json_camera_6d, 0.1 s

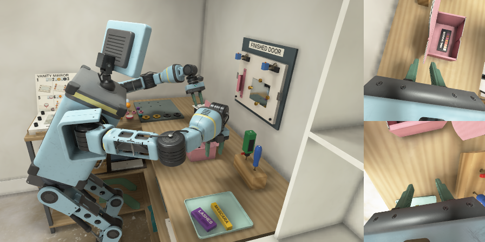R 148 147 1099, -4 91 42, 94 -11 33, 56. L 103 -107 1431, 25 97 1, -94 24 -25, 29. Base. Camera 1549, 4 -90 -43
{"right": {"position": [0.148, 0.147, 1.099], "rotation": [-0.350, -0.407, 0.844, 0.936, -0.111, 0.335], "gripper": 0.056}, "left": {"position": [0.103, -0.107, 1.431], "rotation": [0.246, -0.057, -0.968, -0.937, 0.243, -0.253], "gripper": 0.029}, "base": [0.000, 0.000, 0.000]}

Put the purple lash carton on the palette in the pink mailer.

{"right": {"position": [0.160, 0.174, 1.041], "rotation": [-0.406, -0.401, 0.821, 0.913, -0.136, 0.385], "gripper": 0.056}, "left": {"position": [0.103, -0.107, 1.431], "rotation": [0.246, -0.056, -0.968, -0.937, 0.243, -0.253], "gripper": 0.029}, "base": [0.000, 0.000, 0.000]}
